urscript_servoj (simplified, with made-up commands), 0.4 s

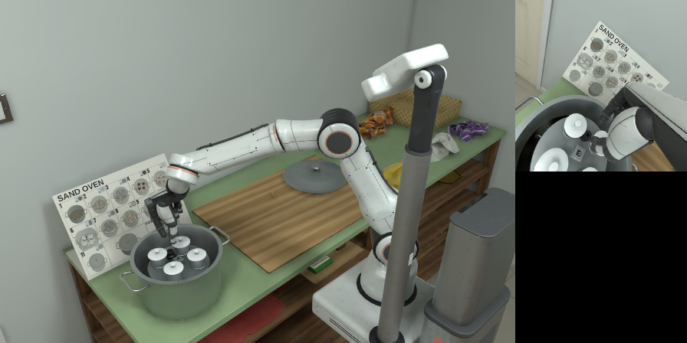R joints -44 22 90 -43 55 42, 572 418 201, -10 -1 -100, 99 5 -10, 13, tips 21 42 177, 22 90 178, 8 62 106, -14 57 94, -31 55 85. Torso joints 470. Base. Camera -504 925 1110, 67 -54 -51, -64 -77 -2
servoj([-0.7686, 0.3825, 1.5751, -0.7448, 0.9551, 0.7327])
rq_move(231)
set_thumb([0.021, 0.042, 0.177])
set_index([0.022, 0.090, 0.178])
set_middle([0.008, 0.062, 0.106])
set_ring([-0.014, 0.057, 0.094])
set_little([-0.031, 0.055, 0.085])
set_torso([0.470])
set_base([0.000, 0.000, 0.0000])

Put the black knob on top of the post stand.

servoj([-0.7696, 0.4041, 1.6055, -0.7541, 0.9016, 0.7846])
rq_move(232)
set_thumb([0.021, 0.042, 0.176])
set_index([0.023, 0.090, 0.178])
set_middle([0.007, 0.062, 0.106])
set_ring([-0.014, 0.058, 0.094])
set_little([-0.029, 0.055, 0.085])
